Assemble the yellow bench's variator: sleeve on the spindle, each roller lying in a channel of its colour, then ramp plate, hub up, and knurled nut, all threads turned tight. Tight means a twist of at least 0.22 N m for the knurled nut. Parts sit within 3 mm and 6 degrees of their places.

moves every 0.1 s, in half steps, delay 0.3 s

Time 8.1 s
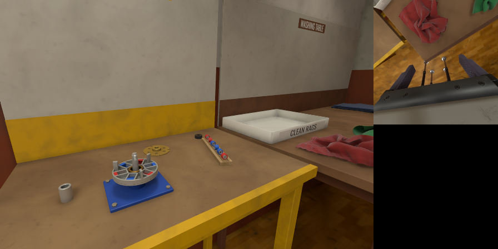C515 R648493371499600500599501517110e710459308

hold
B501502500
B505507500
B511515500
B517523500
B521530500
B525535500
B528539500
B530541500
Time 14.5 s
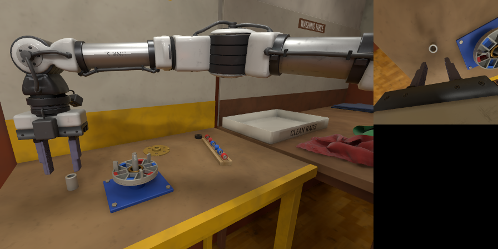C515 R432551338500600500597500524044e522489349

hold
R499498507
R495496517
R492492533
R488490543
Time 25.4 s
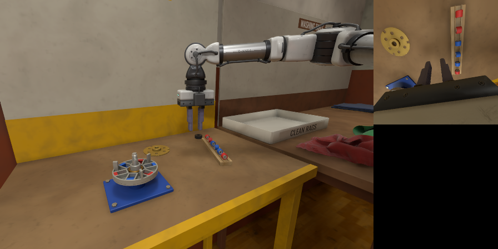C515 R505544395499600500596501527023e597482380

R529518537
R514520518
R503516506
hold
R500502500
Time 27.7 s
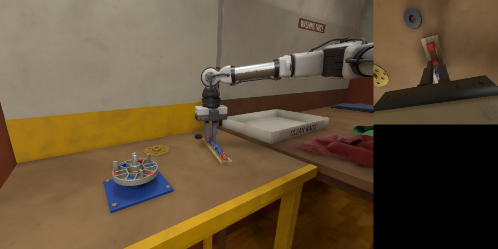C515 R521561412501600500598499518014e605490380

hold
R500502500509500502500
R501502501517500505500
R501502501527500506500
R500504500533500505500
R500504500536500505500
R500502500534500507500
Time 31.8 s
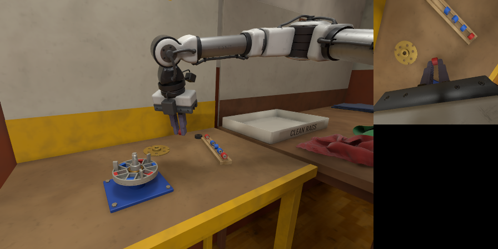C515 R493542377512596527591500459013e575478378

R436490428486534512500
R436496428488534513500
R436500428488534513500e450520484
R437504432489534515500
R440510438491530513500
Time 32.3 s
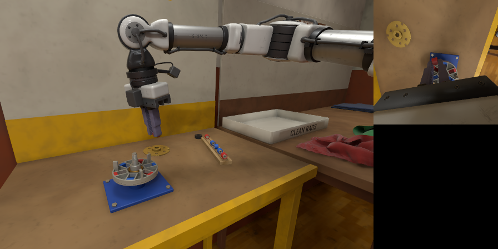C515 R477537359510599511574500433013e559479374

R457528453493522510500
R473544470496514507500
R488544489
R496532496
R500518500500500500500
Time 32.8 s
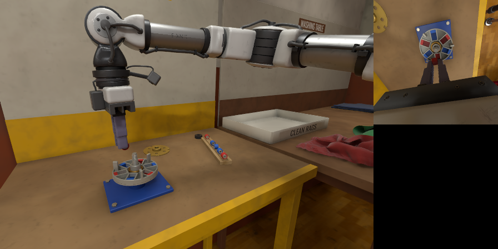C515 R463538343502600501554500416013e548484370

R500510500
hold
hold
hold
hold
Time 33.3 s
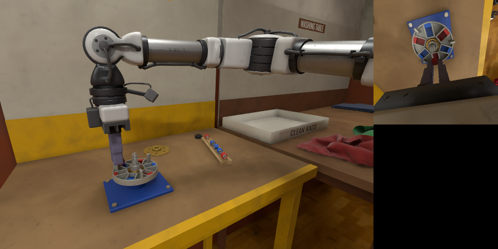C515 R460547341500600500550500414013e547488370

hold
R501506499
R501512499
R501520499
R501522499500498500500
R501520499
R500516500500500500510
R500510500500500500504
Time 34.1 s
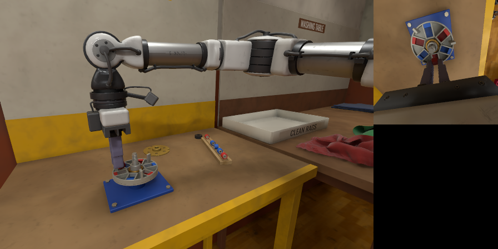C515 R461548341500600500551500414013e547489370

R500504500
hold
hold
hold
hold
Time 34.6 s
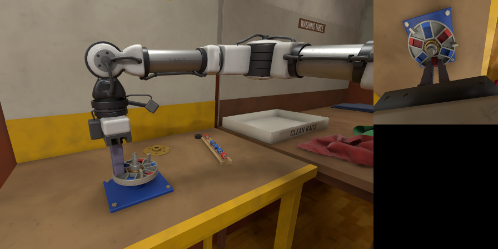C515 R461552340500600500551500414013e547490370

hold
R500486500
R500472500
R504450504
R512438511500502500500
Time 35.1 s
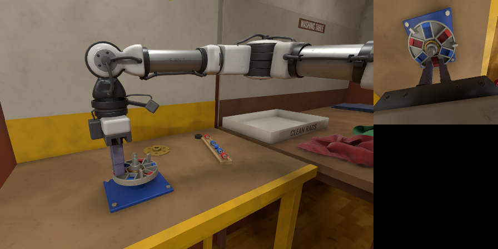C515 R461552340500600500551500414017e547490370

R531448531500506500500
R551470551500508500500
R569488570500510500500
R577498578500512500506
R582504582500514500500
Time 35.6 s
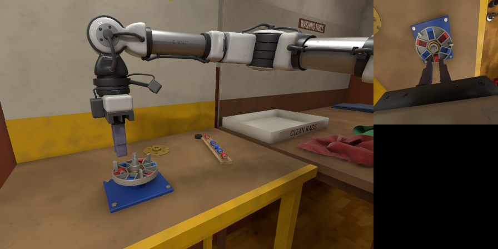C515 R463541343500600500550500413017e550485371

R582510582500512500500
R582514582499512499500
R582516582499512499500
R580518581501514499500e583516510
R580520581501514499500
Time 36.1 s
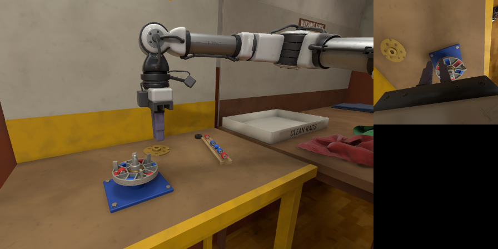C515 R480540361499600500541500409017e573484379

R580522581500512500500
R582522582500512500500
R582520582500512500500
R579520580501512499500
R570520572501512499500
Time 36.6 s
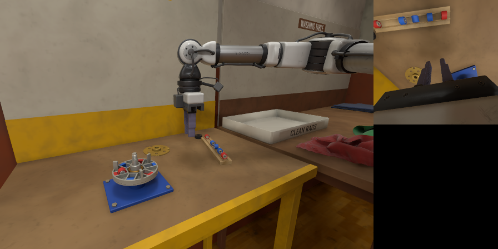C515 R503545384500600500530500405023e594488381

R557518560500510500500
R536520538
R516522518500502500500
R504516504
R501508501
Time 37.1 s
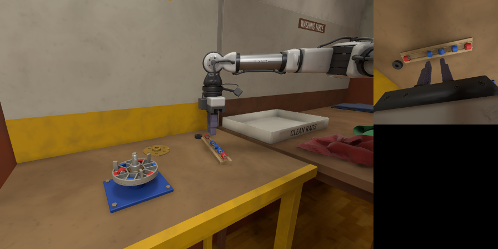C515 R521550403500600500520500402023e610490379

hold
hold
hold
hold
hold
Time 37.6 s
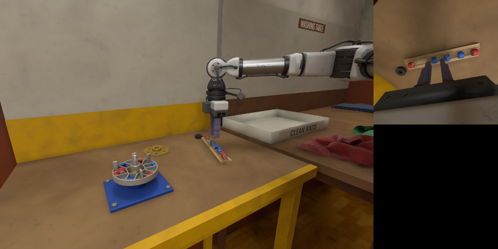C515 R523553405500600500519500402023e611492379

R497504500
R494512503
R494524503
R494530503500498500500
R496526502
R497516500500500500487
R500508500
R500506500
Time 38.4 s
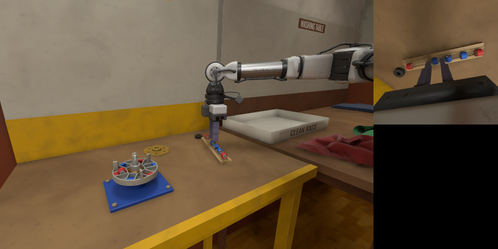C515 R522557406500600500520500402023e610494379

hold
hold
hold
hold
R500500500500500500496
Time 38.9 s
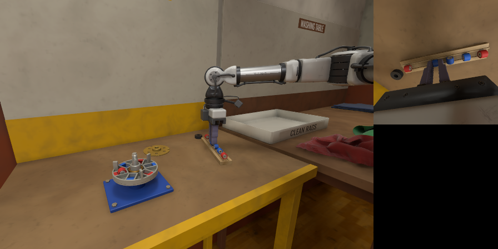C515 R522560406500600500520500402013e610495380

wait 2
R500488500
R497476497
R487464488500504500500
R472462474500510500500
R451464456501516499500
R435464441500522500500
R423464430500524500500
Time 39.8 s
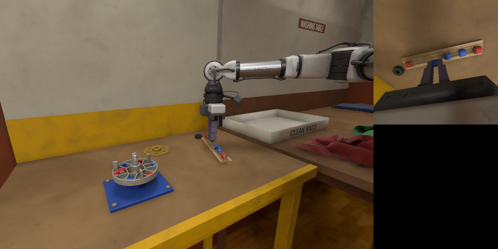C515 R520555404500600500518500402013e609493380

R423464427500526500500
R423464427500526500500
R421464429499526501500
R420466427499528501500e423486495
R420470427500528500500e419488491
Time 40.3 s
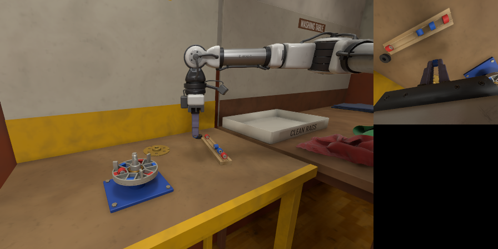C515 R503546388500600500498500400013e596487381

R420476425500526500500
R419480426500526500500
R417486425501528501500
R417494425501528501500
R423502427499524501500
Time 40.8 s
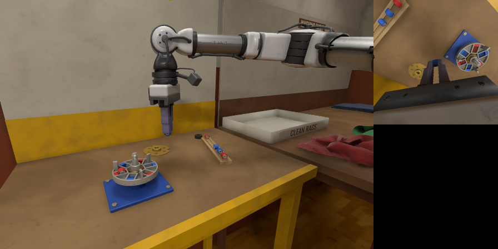C515 R483538369501600500474500403013e576483379

R433510437499522501500
R451528456500516500500
R468544473501510501500
R485546489
R497532497
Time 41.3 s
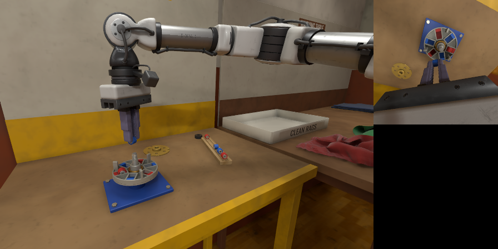C515 R464538351500600500454500411013e555481372

R500516500
R500508500
hold
hold
hold
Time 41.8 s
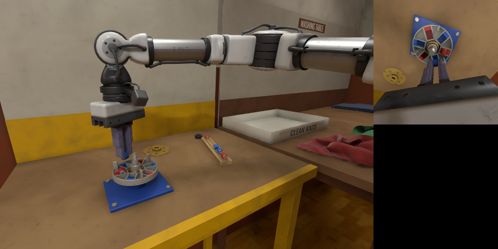C515 R462546349500600500451500413013e550485371

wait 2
R501506501500502500500
R501512501
R501520501
R501522501
R501522501
R500516500500500500510
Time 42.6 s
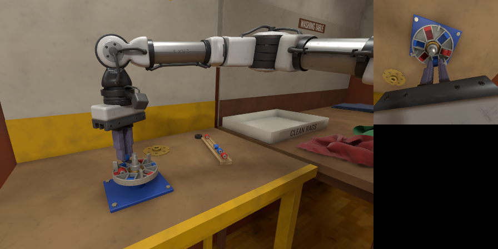C515 R462548349500600500451500413013e550486371

R500510500500500500503
hold
hold
hold
hold
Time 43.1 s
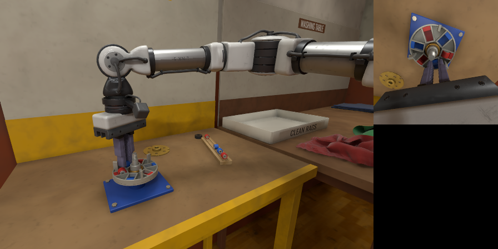C515 R462552349500600500451500413013e550488371

hold
R500486500
R500472500
R503450503
R512440508500496500500
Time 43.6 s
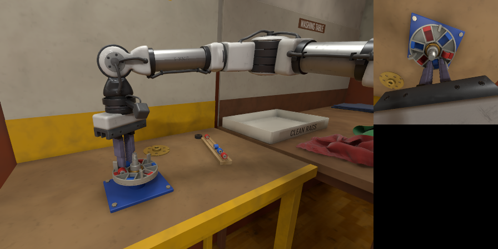C515 R462552349500600500451500413016e550488371

R534448520500490500500
R557470533500482500500
R580488546499474499500
R593498555499470499507
R599506557499468499500
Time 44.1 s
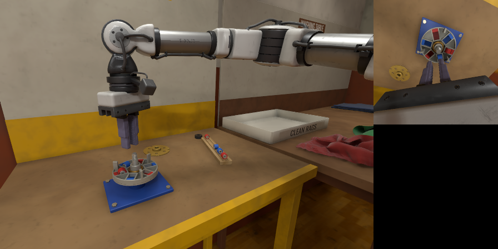C515 R466540352500600500455500411016e554482372

R601512559501468499500e603516523
R599518557501468499500
R599520557499468499500
R598522556499468499500
R598526556499468499500
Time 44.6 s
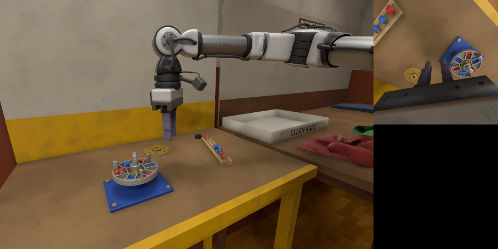C515 R490541366500600500480500402023e578483379

R598526556501468499500
R595526556501468499500
R583524548499472499500
R566522538499478499500
R541522523500486500500
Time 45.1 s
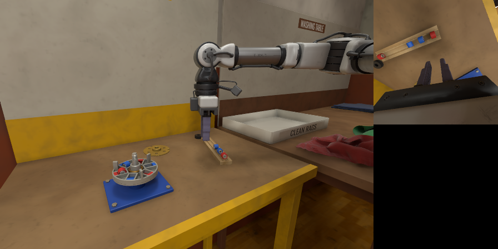C515 R512546379500600500506500400023e604487380

R518522510
R506516503
R501508501
hold
hold
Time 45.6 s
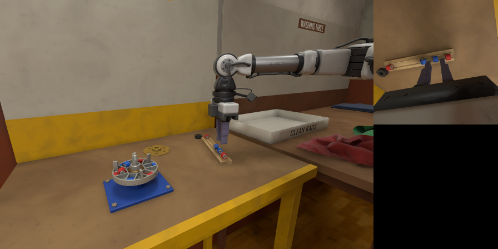C515 R527553388500600500522500403023e617491377

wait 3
R497506500
R496512499500502500500
R494524497
R494530497500504500500
R496526499
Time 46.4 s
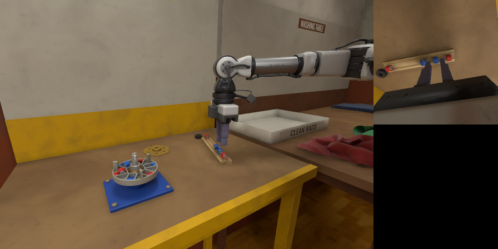C515 R527554388500600500522500403023e617492377

R499516501500500500487
R501510501
R500506500500500500500
hold
hold
